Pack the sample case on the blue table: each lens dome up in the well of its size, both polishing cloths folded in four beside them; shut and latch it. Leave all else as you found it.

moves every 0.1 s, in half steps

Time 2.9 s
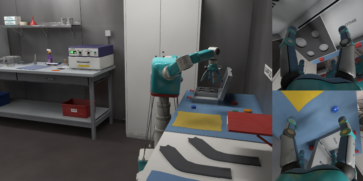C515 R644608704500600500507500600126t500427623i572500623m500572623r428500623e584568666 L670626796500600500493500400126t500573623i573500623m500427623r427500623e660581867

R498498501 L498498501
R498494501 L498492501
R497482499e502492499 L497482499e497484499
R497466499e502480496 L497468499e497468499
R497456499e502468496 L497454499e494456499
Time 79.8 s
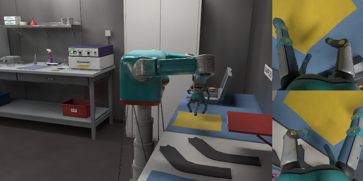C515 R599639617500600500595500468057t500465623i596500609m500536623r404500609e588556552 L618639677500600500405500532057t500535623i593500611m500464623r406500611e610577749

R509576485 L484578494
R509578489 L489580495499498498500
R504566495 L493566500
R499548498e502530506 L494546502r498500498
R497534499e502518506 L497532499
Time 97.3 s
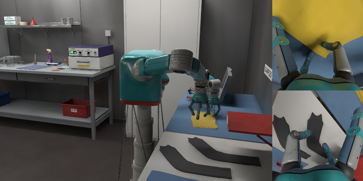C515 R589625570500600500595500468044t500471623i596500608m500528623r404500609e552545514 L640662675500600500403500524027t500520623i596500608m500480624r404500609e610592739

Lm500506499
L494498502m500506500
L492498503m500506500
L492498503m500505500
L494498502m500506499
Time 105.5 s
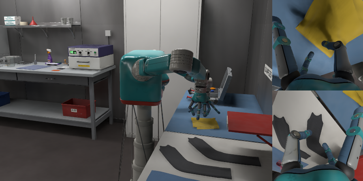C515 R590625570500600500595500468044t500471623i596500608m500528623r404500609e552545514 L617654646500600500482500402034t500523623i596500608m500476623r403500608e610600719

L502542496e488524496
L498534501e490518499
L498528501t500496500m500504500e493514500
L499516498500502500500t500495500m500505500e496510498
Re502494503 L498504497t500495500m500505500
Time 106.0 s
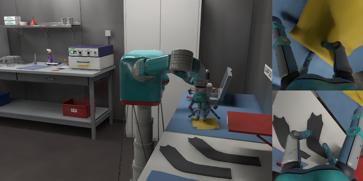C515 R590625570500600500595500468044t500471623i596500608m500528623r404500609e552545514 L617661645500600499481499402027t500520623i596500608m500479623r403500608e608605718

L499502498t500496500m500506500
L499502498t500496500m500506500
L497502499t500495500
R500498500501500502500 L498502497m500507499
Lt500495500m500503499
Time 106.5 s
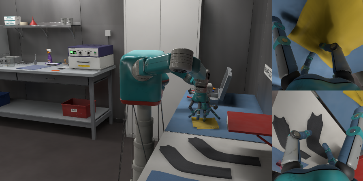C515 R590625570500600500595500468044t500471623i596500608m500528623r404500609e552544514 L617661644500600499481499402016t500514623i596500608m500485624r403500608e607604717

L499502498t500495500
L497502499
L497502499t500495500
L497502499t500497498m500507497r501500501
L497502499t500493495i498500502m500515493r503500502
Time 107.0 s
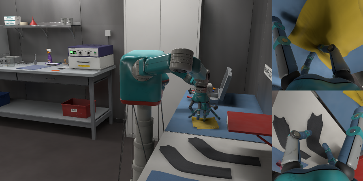C515 R590625570500600500595501468044t500471623i596500608m500528623r404500609e552544514 L616661643500600499481499402009t500509622i596500609m500486623r404500608e607605716

L499502498t500489493i495500505m500521489r506500505
L498500497t500490494i494500505
L497498495i494500505r505500504
L497498495i495500504r505500504
L498494497i495500504r505500504
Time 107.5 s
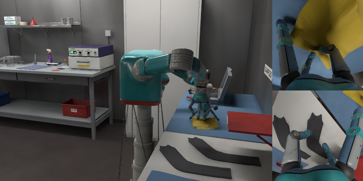C515 R590625570500600500595500468044t500471623i596500608m500528623r404500609e552544514 L616662643500600500481500402001t500505620i589500615m500491621r411500614e607605715

L499486498i495500503r506500504
L499470498r506500504
L500456500i498500501r503500502
L498450501i496500503r503500502
L498454501i494500503
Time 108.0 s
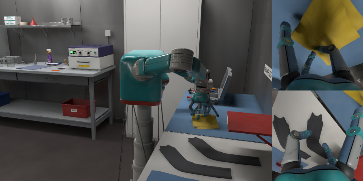C515 R590625570500600500595500468044t500471623i596500608m500528623r404500609e552544514 L616652642500600500481500402001t500505620i584500618m500491621r417500619e609601715

L497470499i496500502
L499488498i499500500
Li498500501
L498496501i497500502
Li496500502
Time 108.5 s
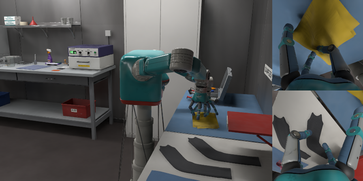C515 R590625570500600500595500468044t500471623i596500608m500528623r404500609e552544514 L616650642500600500481500402001t500505620i579500620m500491621r418500619e610599715

Li498500501
R497496499t500502500m500499500
R484492472496510498500t500503499m500497499 L500490526i499500500
R467486435495524496500t500501500m500499500 L503478563499498498500
R455482413495532496500t500503499m500497499 L506472585499500498500
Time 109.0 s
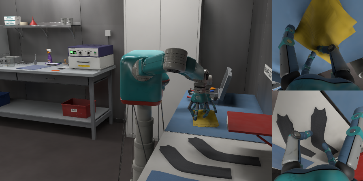C515 R585624560501600498590498457040t500473623i596500608m500527623r404500609e545543511 L617647651500600499482500402001t500505620i576500622m500491621r418500619e610598721

R452482409492534496500t500507498i497500503m500490497r501500501 L507472587500504500500i499500500e494490583
R454484408492534496500t500500501i501500500m500500501r499500499 L513474585501508502500e491488580
R455482410494534494500t500504499i499500501m500494498r501500500 L517480587503508501500
R455482410494534494500t500498501i501500499m500503502r499500499 L519486588502508499500
R454482408492534496500r498500498 L521492587500508500500
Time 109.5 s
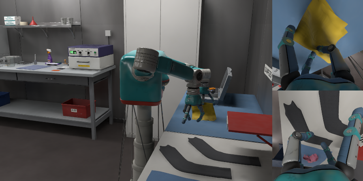C515 R573619535505600491572491431032t500477622i595500610m500523622r407500611e514542505 L621643675500600500475500403001t500505620i575500622m500491621r418500619e607594744

R455482410493534497500r498500498 L524496584500506500500
R457482409493534497500r497500497 L527498585500506500500
R460486407494534494500r497500497 L528498587
R463490407493534493500e434506517 L527498588501504502500
R470498403493534493500e454508514 L527496588503504501500
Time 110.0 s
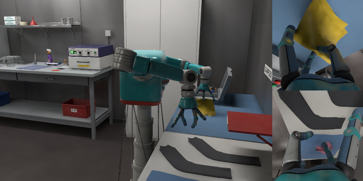C515 R562616509505599484545483412035t500476623i595500610m500525623r406500611e492543509 L629643698500600500471500404001t500505620i575500622m500491621r418500619e599588763

R480508401495534492500e472506509 L527496585502504499500
R487514401495534492500 L529498584
R490518401493534490500 L527498585500502500500
R490520401495534489500 L526498586
R492518400495532489500 L527496585
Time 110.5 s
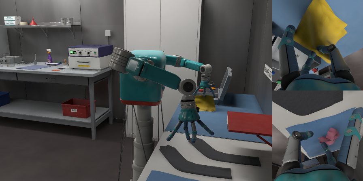C515 R559621482508597478513477404035t500476623i595500610m500525623r406500611e489543510 L636643722500600500469500405001t500505620i575500622m500491621r418500619e590581775

R492518400495532489500 L520496559
R493520402493532490500 L507498524
R493520402493534490500
R492520400495534489500
R491518403495532489500
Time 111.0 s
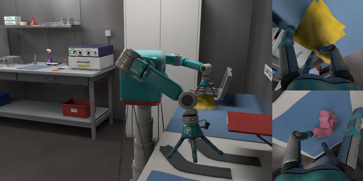C515 R557627454509595471480473406035t500476623i595500610m500525623r406500611e498544507 L638643727500600500469500405001t500505620i575500622m500491621r418500619e587579778

R492516407493530490500
R495512434496522493500
R497504471498510497500
R499498491
hold
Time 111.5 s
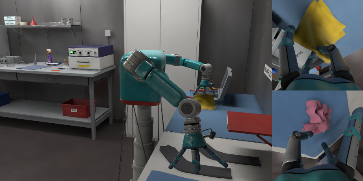C515 R556629442509594467467472410035t500476623i595500610m500525623r406500611e506546505 L638643727500600500469500405001t500505620i575500622m500491621r418500619e587579778

hold
hold
hold
L511498531
L523498564
L528500575
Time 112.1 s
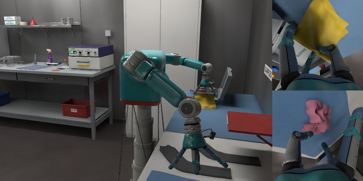C515 R556629442509594467467472410035t500476623i595500610m500525623r406500611e506546505 L642643736500600500469500405001t500505620i575500622m500491621r418500619e585578780

L527500573
L527500573500502500500
L527500573
L527500573500500500500
L526502572
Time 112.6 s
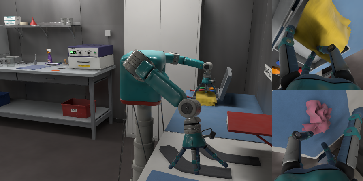C515 R556629442509594467467472410035t500476623i595500610m500525623r406500611e506546505 L649644756500600500468500405001t500505620i575500622m500491621r418500619e583576782

L521506565
L517510556
L516516547
L513520542
L512522540
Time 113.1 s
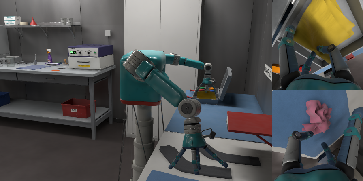C515 R557629442509594467467472410035t500476623i595500610m500525623r406500611e506546505 L654648770500600500468500405001t500505620i575500622m500491621r418500619e584578781

L511520536500500500500t500493496r499500499
L507510522t500498498i506500498m500508495r496500497
Lt500509502i514500492m500496500r493500495
Lt500516503i516500491m500487502r490500493
Lt500516503m500485503r490500492
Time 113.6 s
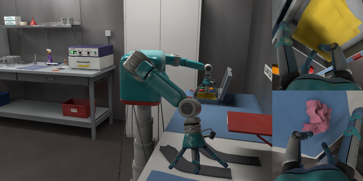C515 R556629442509594467467472410035t500476623i595500610m500525623r406500611e506546505 L656651774500600500468500405016t500516622i588500615m500486621r411500614e585580780

Li511500492r491500493
Lm500494501
Lt500501500
hold
hold
R492526491504502507500 L500492500
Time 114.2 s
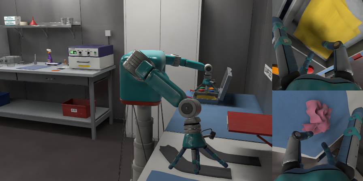C515 R556630442509594467467472410035t500476623i595500610m500525623r406500611e506546505 L656651774500600500468500405032t500523623i595500610m500477623r404500608e585580780

R485556481508502512500e558520490 L500484500
R486568478510502515500e570532490 L500476500
R487558480509502513500e560544489 L497466499
R487538492505502508500 L494444499
L486424493
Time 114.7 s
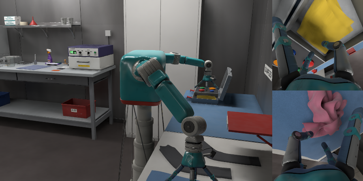C515 R553644438498597474468475409035t500476623i595500610m500525623r406500611e520554503 L655643774500600500468500405032t500523623i595500610m500477623r404500608e584576781

L469416482
L455422465500496500500t500504500m500496500
R499498498 L457438442500484500500
L469454420500474500500t500503500
L484470407498466501500
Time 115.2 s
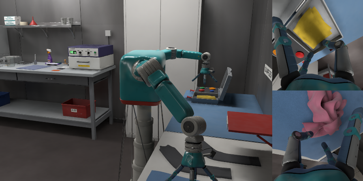C515 R553644438498597474468475409035t500476623i595500610m500525623r406500611e520554503 L646624758500600501482501402039t500527623i595500610m500474623r404500608e578566786

L496480402498458501500
L501484399500456500500
L500484397500456500500
L501484399499456498500
L499484400499456498500
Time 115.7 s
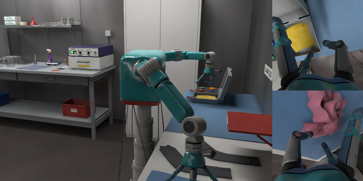C515 R553644438498597474468475409035t500476623i595500610m500525623r406500611e520554503 L646620731500600500522500402040t500527623i595500610m500473623r404500608e588569778

L500484402500456500500
L499484412500460500500
L499488441499474498500
L499494477
L498498497498498501500
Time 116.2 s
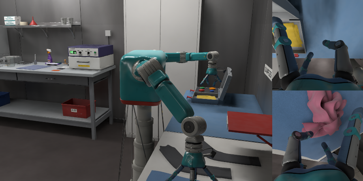C515 R553644438498597474468475409035t500476623i595500610m500525623r406500611e520554503 L646617715501600500544500410040t500527623i595500610m500473623r404500608e598572769

hold
hold
R498524494
R498546487
R498546487
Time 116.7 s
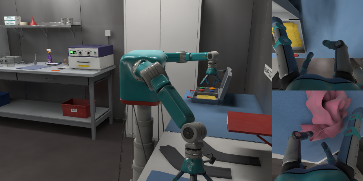C515 R553651436498597474468475409035t500476623i595500610m500525623r406500611e523558502 L646618715500600500545500410040t500527623i595500610m500473623r404500608e598572769

R499536491
R497530492
R497526492
R499518496
hold
